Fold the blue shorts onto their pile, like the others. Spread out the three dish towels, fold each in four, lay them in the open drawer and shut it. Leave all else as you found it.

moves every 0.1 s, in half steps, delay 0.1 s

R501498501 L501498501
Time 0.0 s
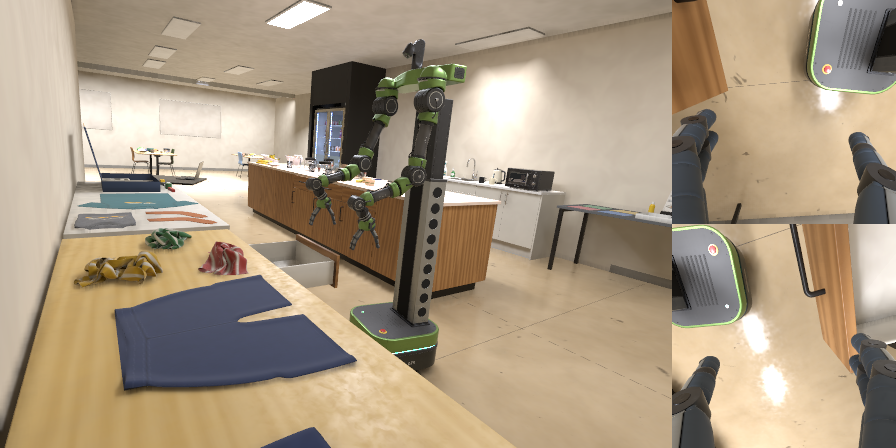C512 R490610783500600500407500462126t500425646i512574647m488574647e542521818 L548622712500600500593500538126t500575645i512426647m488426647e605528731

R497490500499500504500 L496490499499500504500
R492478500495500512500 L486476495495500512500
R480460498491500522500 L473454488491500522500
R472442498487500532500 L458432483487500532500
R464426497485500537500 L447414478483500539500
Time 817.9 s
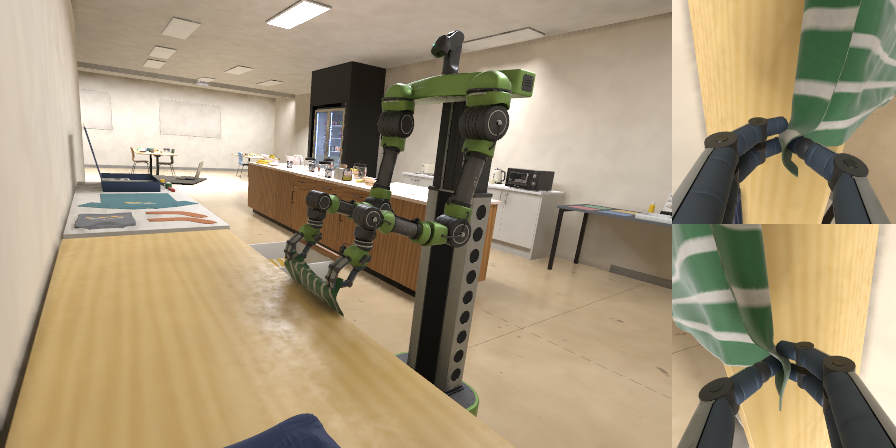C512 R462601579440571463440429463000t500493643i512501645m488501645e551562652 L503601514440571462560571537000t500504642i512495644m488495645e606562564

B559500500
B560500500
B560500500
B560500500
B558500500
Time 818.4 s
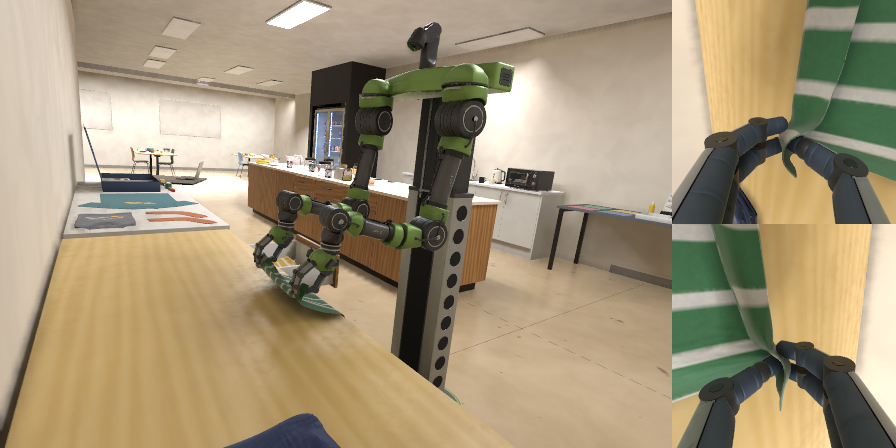C512 R434601560440571463440429463000t500493643i512501645m488501645e520562632 L475601496440571463560571537000t500504642i512495644m488495645e576562544

B554501500
B549501499
B543500500
B537500500
B529500500
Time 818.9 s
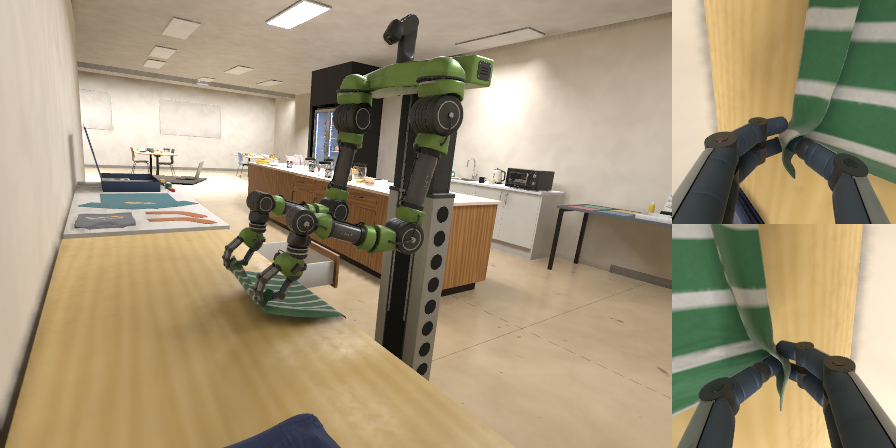C512 R413601547440571463440429463000t500493643i512501645m488501645e500562619 L454602482440571463560570537000t500504642i512495644m488495645e556562531

B521500500
B512500500
hold
hold
hold
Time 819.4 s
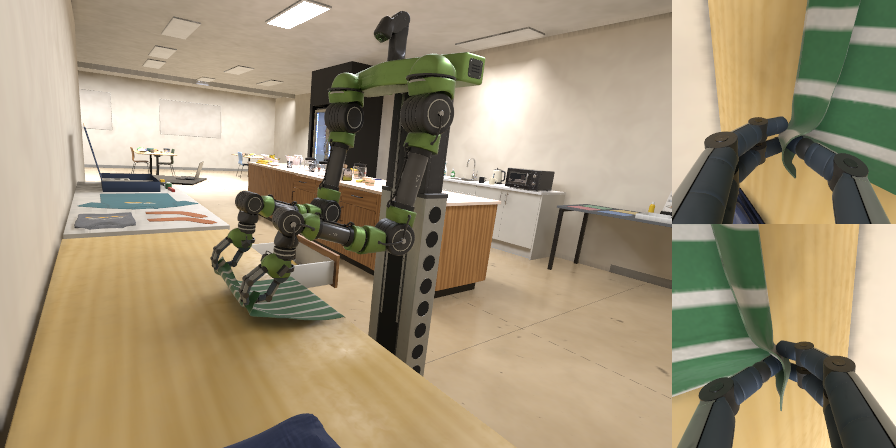C512 R408601544440571463440429463000t500493643i512501645m488501645e495562616 L449601479440571463560571537000t500504642i512495644m488495645e551563528

hold
hold
hold
hold
hold
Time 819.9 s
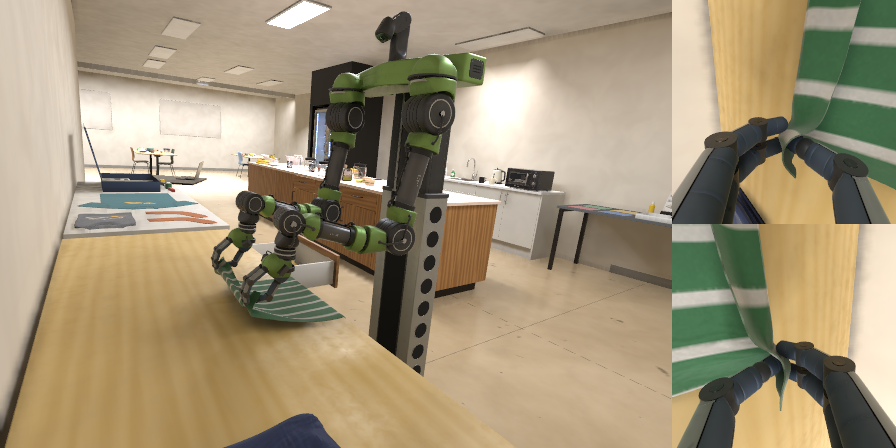C512 R408602544440571463440429463000t500493643i512501645m488501645e495562616 L449601479440571463560571537000t500504642i512495644m488495645e550562528

R494502497 L494502497
R483508489499500501500 L483508489499500501500
R464518478 L464518478
R449524467497500503500 L450524468497500503500
R440528462 L440528462499500504500
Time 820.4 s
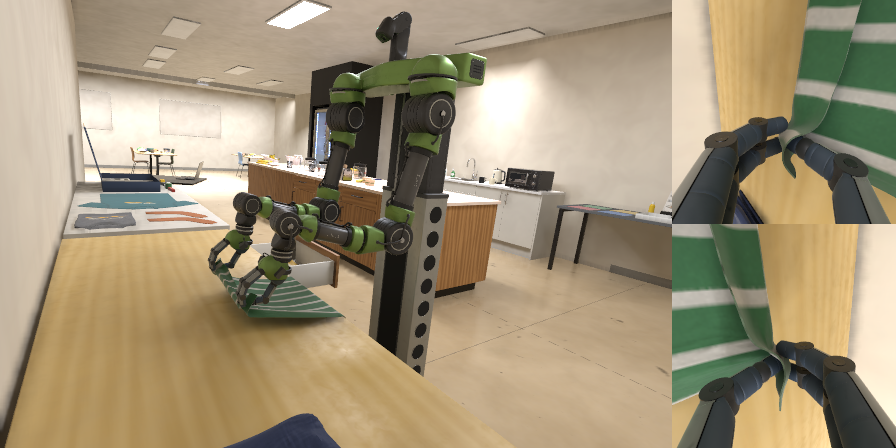C512 R405603542440570462440429463000t500493643i512501645m488501645e493562615 L446603477440570462560571537000t500504642i512495644m488495645e548562527

R439528460499500504500 L439530460499500504500
R439526460497498506500 L440526459497500506500
R439524460497498506500 L439522457497498506500
R436518460496500507500 L436518457496498507500
R435514459495500509500 L436514457495500509500
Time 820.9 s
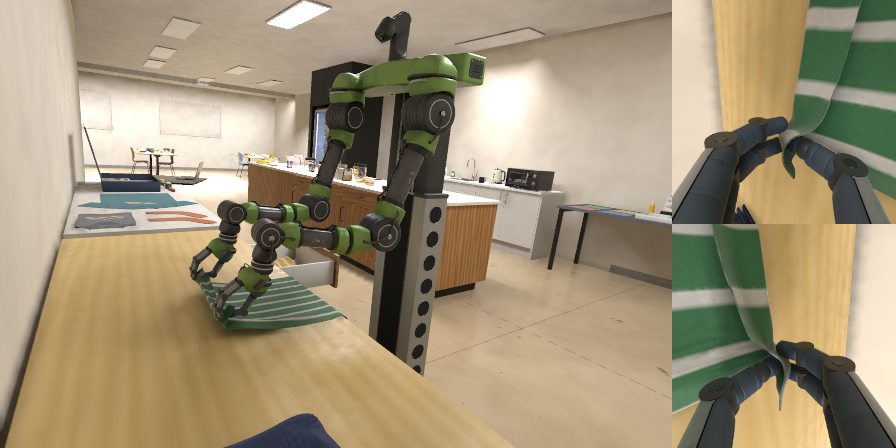C512 R392609534438568461443427464000t500493643i512501645m488501645e484558607 L433609469438568461557573536000t500504642i512495644m488495645e538559522

R433512458495500509500 L435512459495500509500
R436510457495500509500 L437510459493500507500
R446508464493500507500 L443508464493500507500
R458506472495500506500 L456506471
R474504484 L474504484
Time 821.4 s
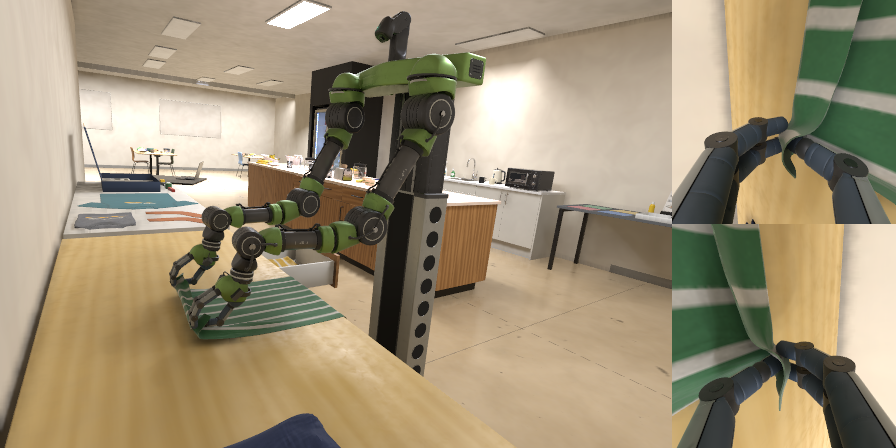C512 R380612526434563459447422466000t500493643i512501645m488501645e474553599 L420611461435563458553578533000t500504642i512495644m488495645e526553516

L488500492500500503500
hold
hold
hold
hold
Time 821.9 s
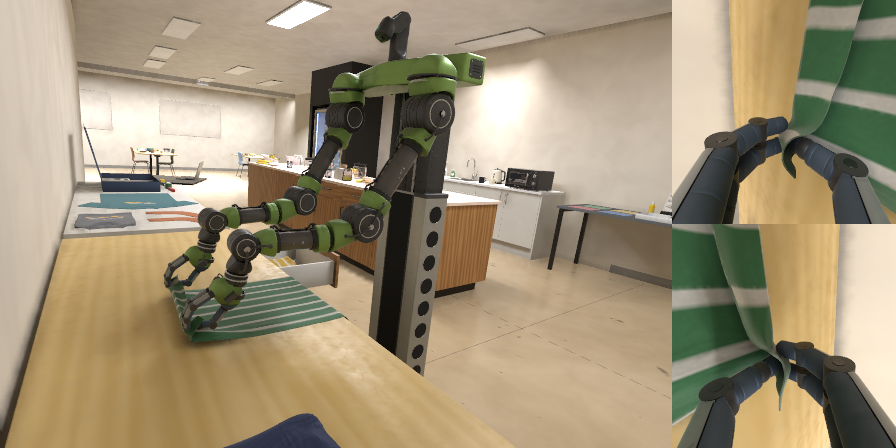C512 R377612524434562458448421467000t500493643i512501645m488501645e471551597 L418612459433562458552579533000t500504642i512495644m488495645e523551514

hold
R506484505499500501500 L507484504499500501500
R513466509499500504500 L513466509497500503500
R523440516497500506500 L523440516496500504500
R531420520496500507500 L531420520493500507500
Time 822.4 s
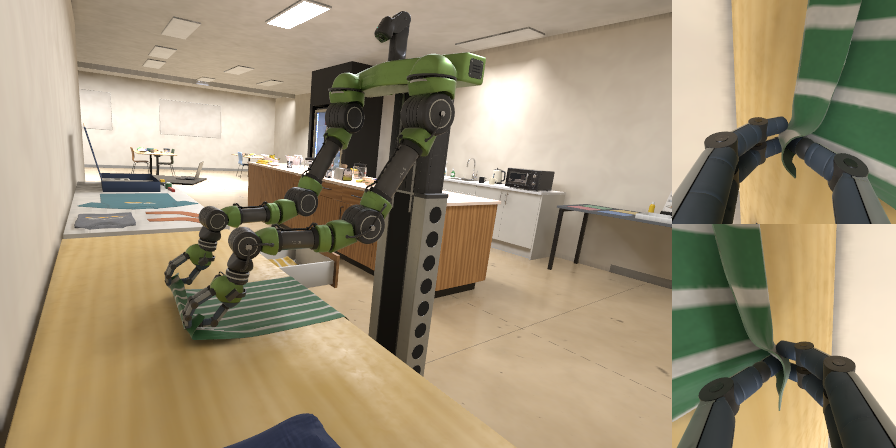C512 R378608525433561458449421468000t500493643i512501645m488501645e473552599 L419608460433561458551579532000t500504642i512495644m488495644e526552515

R536408522495500509500 L538408524495500509500
R539404525493500510500 L541404527493500510500
R548410530493500510500 L548410530493500510500
R557418536493500510500 L557418536493500510500
R564424543492500512500 L564424540492500512500
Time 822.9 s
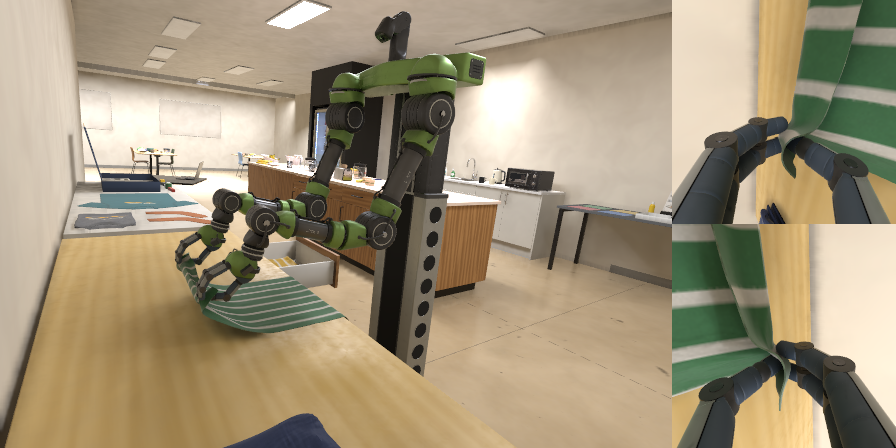C512 R385592530430556456453417470000t500493643i512501645m488501645e480557604 L426592465430555456547583530000t500505642i512495644m488495644e534557520

R568426544492500512500 L568426544492500512500
R571428546492500512500 L570430545492500512500
R571432546493500510500 L571434546493500510500
R574442549 L574442549
R580452552 L580450552
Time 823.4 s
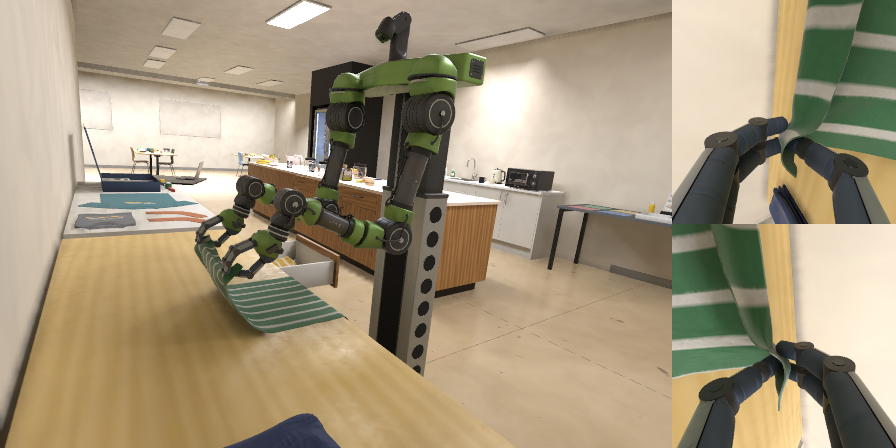C512 R398578538426548453459412475000t500493643i512501645m488501645e492562614 L439578473426548453541588526000t500505642i512495644m488495644e548562527

R584458553 L583456554
R586462554 L586462554
R585476556501500499500 L587478556501500499500
R585492556503500497500 L587494556501500496500
R585512556505500494500 L585512556504500493500
